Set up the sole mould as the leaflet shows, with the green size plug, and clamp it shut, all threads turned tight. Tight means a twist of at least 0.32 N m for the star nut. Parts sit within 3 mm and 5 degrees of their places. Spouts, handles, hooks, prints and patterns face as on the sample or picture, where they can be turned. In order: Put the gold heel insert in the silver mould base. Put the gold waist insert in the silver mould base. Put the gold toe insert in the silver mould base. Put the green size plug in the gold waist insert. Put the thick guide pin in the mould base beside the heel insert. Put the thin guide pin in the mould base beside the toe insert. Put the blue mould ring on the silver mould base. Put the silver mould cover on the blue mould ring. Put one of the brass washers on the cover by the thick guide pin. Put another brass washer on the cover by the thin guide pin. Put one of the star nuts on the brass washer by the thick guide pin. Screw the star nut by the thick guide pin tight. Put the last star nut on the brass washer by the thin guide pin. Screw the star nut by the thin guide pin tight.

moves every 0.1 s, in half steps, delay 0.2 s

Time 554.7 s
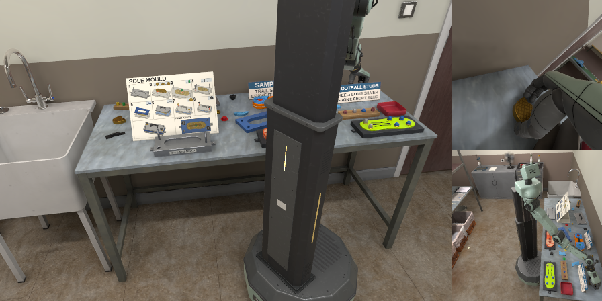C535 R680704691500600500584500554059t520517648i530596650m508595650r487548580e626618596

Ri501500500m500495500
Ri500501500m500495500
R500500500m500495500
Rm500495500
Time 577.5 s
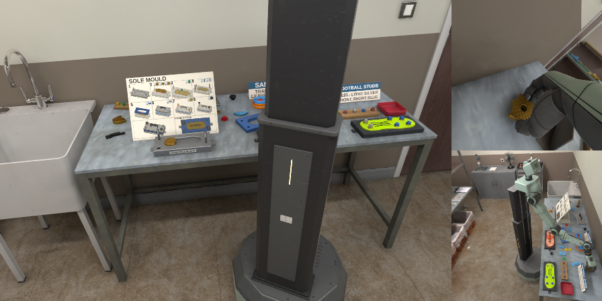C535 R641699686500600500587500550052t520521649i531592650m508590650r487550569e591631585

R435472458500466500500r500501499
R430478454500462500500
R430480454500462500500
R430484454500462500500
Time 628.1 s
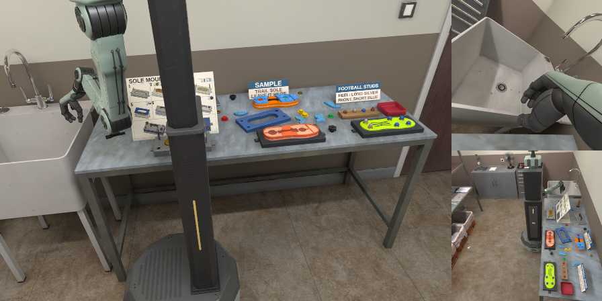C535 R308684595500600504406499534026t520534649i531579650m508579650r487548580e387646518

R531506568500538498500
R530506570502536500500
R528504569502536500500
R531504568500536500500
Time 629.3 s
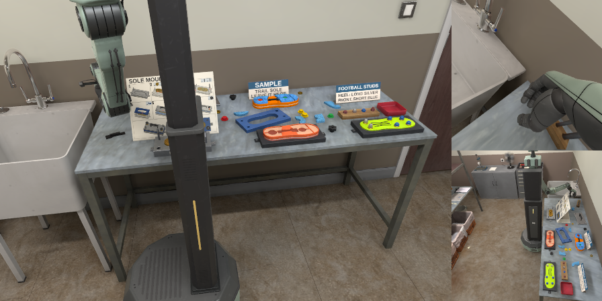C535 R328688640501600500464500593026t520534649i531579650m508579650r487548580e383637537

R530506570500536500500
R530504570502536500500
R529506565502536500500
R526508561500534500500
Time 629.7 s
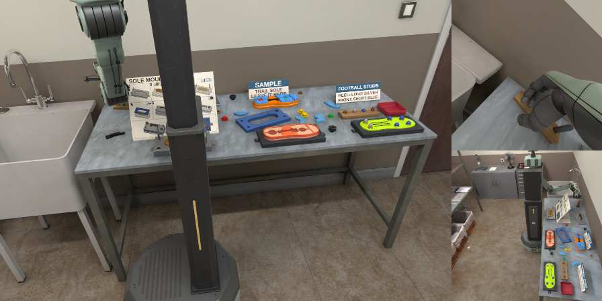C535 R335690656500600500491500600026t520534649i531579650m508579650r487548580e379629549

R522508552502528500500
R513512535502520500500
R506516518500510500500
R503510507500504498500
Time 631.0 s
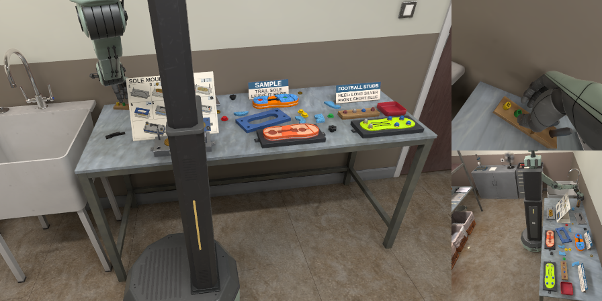C535 R341694668500600500514500599026t520534649i531579650m508579650r487548580e375616561

R498524498500500502500
R498518498
hold
hold
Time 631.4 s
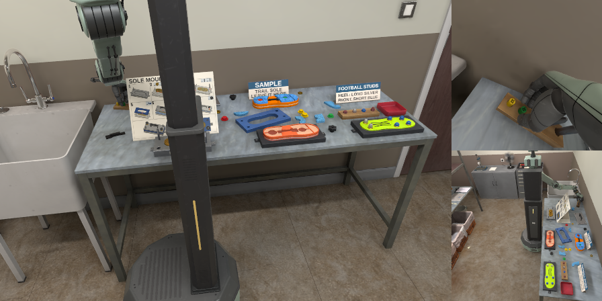C535 R340700667500600499514501599026t520534649i531579650m508579650r487548580e374613563

hold
R500500500
hold
hold
Rt500503500i500498500m500499500
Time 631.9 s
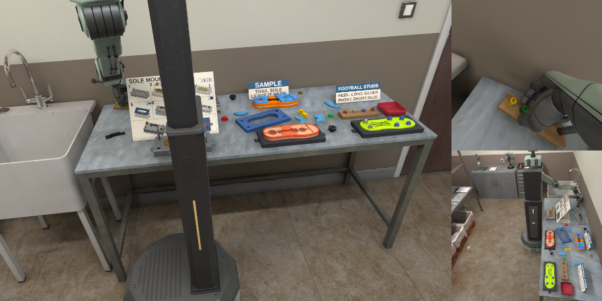C535 R340700668500600499514501599026t520534649i531579650m508579650r487548580e374613564

Rt500507500i500495500m500496500
Ri500495500m500496500
Rt500506500i500494500m500495500
Rt500505500i500494500m500495500
Rt500505500i500494500m500495500
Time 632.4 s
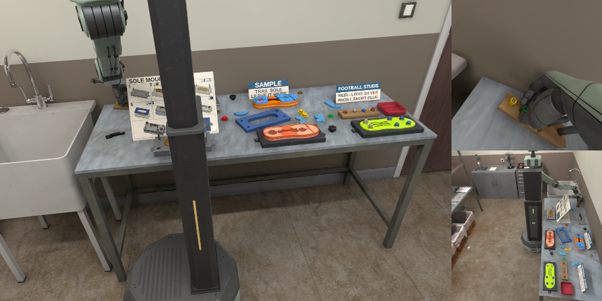C535 R340700668500600499514501599014t520540649i531573650m508575650r487548580e374613564

Rt500505500i500494500m500495500
Rt500500499i499499499m500495500
Rt500506498i499497499m500499499
Rt501512496i499495498m500498498r500501497
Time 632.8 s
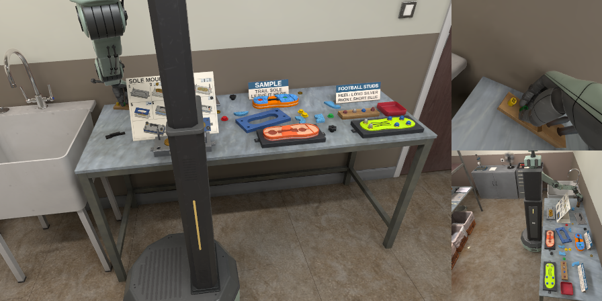C535 R340700668500600500514501599008t520542650i531569651m508570650r487548580e374613563

Rr500500496
Rt501510497m500496498
Rr500500497
Rr500500497
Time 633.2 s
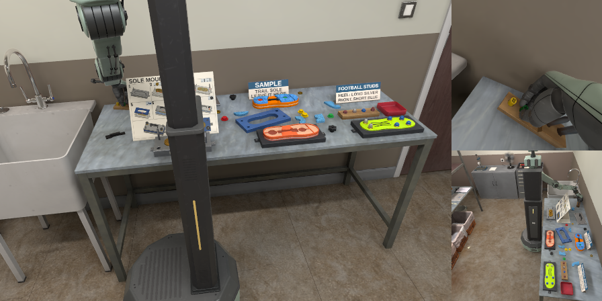C535 R340700667500600499514501599006t520544649i531569650m508571650r487548576e374613563

Rr500500497
R500498500r500501497
R500484500r500501497
R500470498
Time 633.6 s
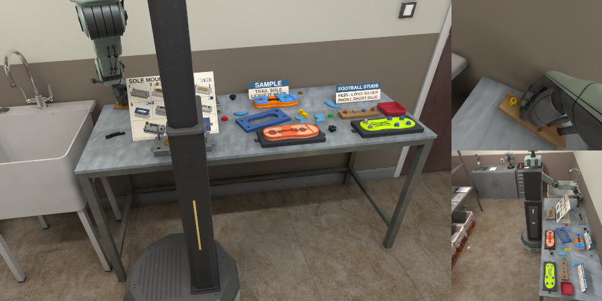C535 R340700668500600499514501599006t520544649i531569650m508571650r487549572e374613563

R506460493502502500500r500501497
R513454486
R516450483502504500500t501511497i498494498m499495498r500501498
R523448478502506498500t502513496i498493497m499494497r500502499
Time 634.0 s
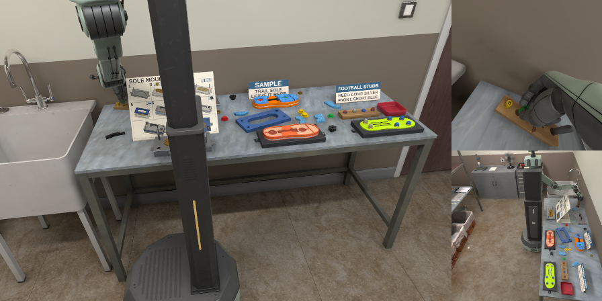C535 R341692666499600501515499599006t520544649i531569650m508571650r487550569e377620558

R529448471504506499500
R531446468504506499500
R536440465504506499500m500495498
R541434460504508499500
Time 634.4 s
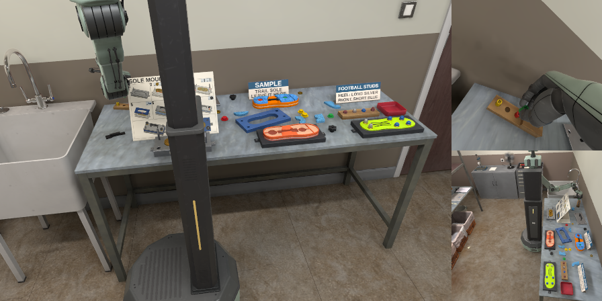C535 R347680660500600504519496598005t520545649i531568650m508570649r487552568e381629549

R546430455504510499500
R551424452504510499500
R553422450504512499500
R554420448505512497500
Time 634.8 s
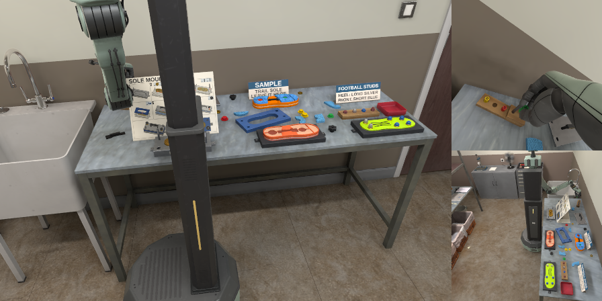C535 R357664651500600509525491596005t520545649i531568650m508570649r487552568e386636540

R552420448505510497500
R552422450507510497500
R554424448505512497500
R557428445505514497500
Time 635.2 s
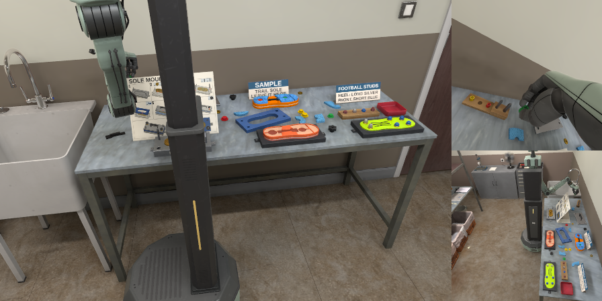C535 R368647640502599515533486593005t520545649i531568650m508570649r487552568e389640534

R562436439502514498500
R565446434502514498500
R568462429500516498500
R571480425498516498500
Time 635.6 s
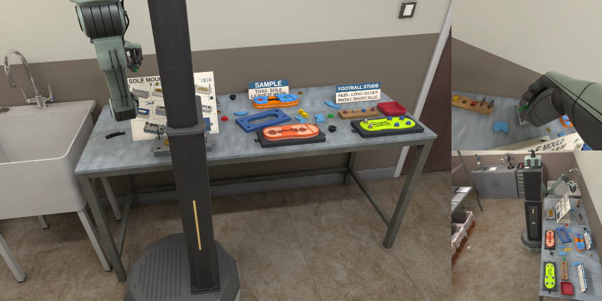C535 R381633626504598518542482589005t520545649i531568650m508570649r487552568e392643530

R571498423498518498500
R571516423496518499500
R567534426494516501500
R564550428494516501500
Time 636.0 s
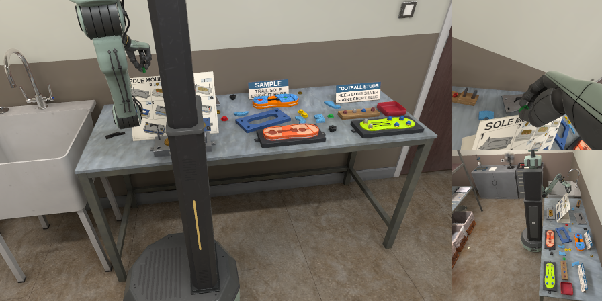C535 R397631609506598517553482583005t520545649i531568650m508570649r487552568e397647520

R562558431493516503500
R557564434491516502500
R554566436491516502500
R554568436493514503500
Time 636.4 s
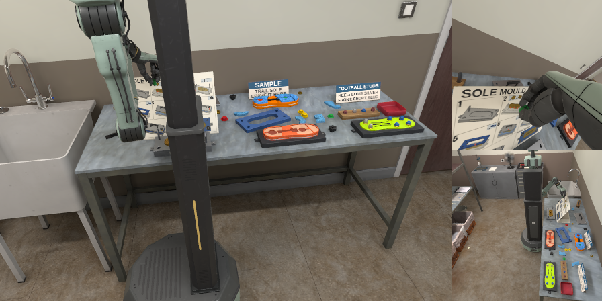C535 R410644594506599512562487577005t520545649i531568650m508570649r487552568e404651501

R554568438493514503500
R554566438493514503500
R554568438495514503500
R552570437495514503500
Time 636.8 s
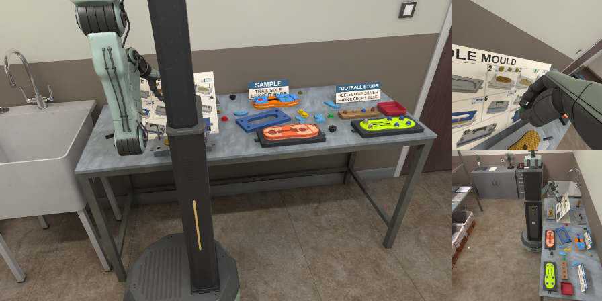C535 R422659580504600506570493571005t520545649i531568650m508570649r487552568e408651480

R550572437493514505500
R549572441495512503500
R543574450496510501500
R532574464498508502500
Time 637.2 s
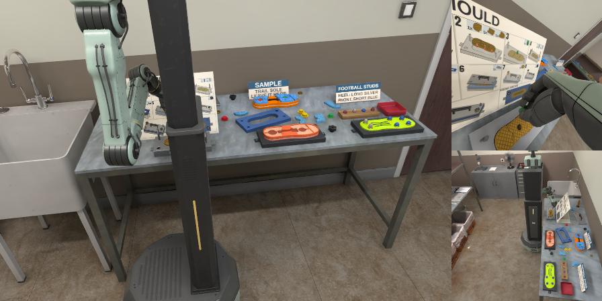C535 R433675566500600502577499563005t520545649i531568650m508570649r487552568e403647462

R519564479498506502500
R506548491
R500530498500500498500
R500512500
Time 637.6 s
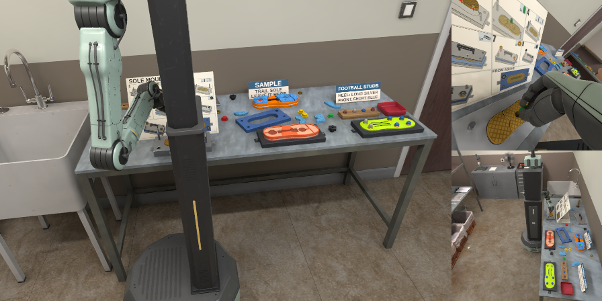C535 R438688560499600500580501560005t520545649i531568650m508570649r487552568e399645455

hold
hold
hold
R502504502498500500500
R502508500496500499500
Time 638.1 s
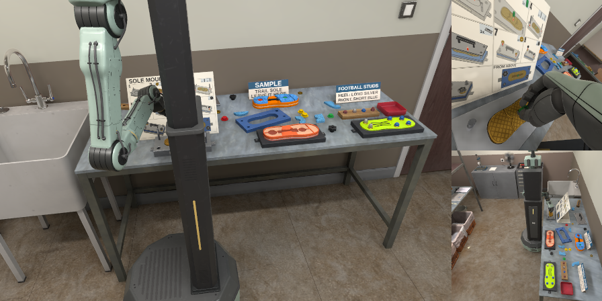C535 R438690560500600500580500560005t520545649i531568650m508570649r487552568e399645455

R500510500
R500510500
R500512500
R500512500
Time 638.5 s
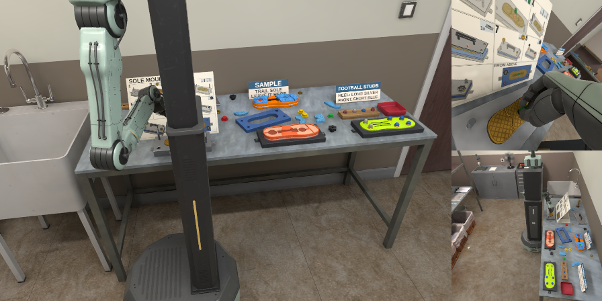C535 R438692560500600499580501560005t520545649i531568650m508570649r487552568e400645456

R500512500
R500510500
R500506500
hold
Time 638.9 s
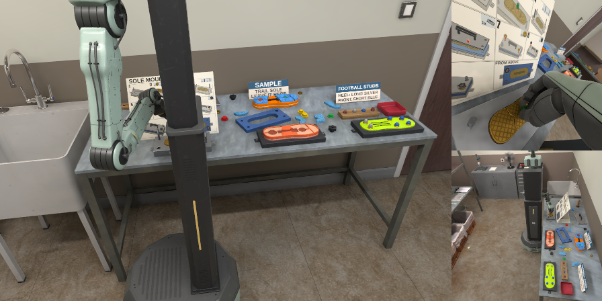C535 R438695560500600499580501560005t520545649i531568650m508570649r487552568e400645455

hold
Rt501506498i499497499m500497499
Rt500499500i500499500m500499500
Ri500501500m500501500
hold
